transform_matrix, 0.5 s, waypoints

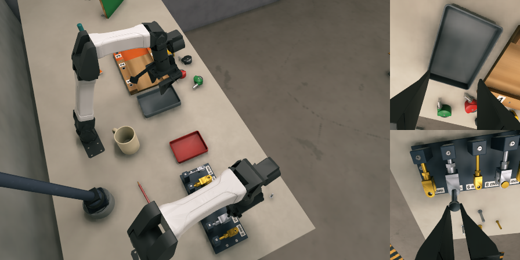R 356 -287 944, 9 0 -100, 4 100 0, 17. L 398 292 931, 2 0 -100, -4 100 0, 75. Camera 178 -439 1779, 24 47 -85, 85 -52 -4
right matrix: -0.995 0.041 0.088 0.356 0.042 0.999 0.000 -0.287 -0.088 0.003 -0.996 0.944; gripper: 0.017
left matrix: -0.999 -0.039 0.021 0.398 -0.039 0.999 -0.004 0.292 -0.021 -0.005 -1.000 0.931; gripper: 0.075

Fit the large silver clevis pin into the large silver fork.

right matrix: -0.995 0.041 0.092 0.356 0.041 0.999 0.000 -0.287 -0.092 0.003 -0.996 0.911; gripper: 0.015
